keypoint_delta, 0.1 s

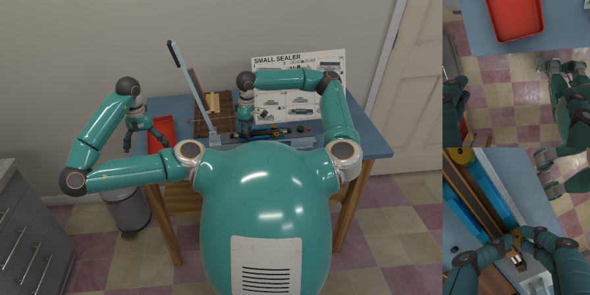R 46 733 906, -1 100 -1, -42 -1 -91, 6, tips 0 -10 143, 12 12 146, -12 13 146. L -312 652 766, 0 100 0, 100 0 -8, 126, tips 0 75 145, 12 -74 147, -12 -74 147. Base. Camera 826, -5 66 75, 100 8 0

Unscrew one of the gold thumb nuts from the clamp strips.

R500503500489500497515500503t500510496i500490496m500489496 L500500500 B500500500
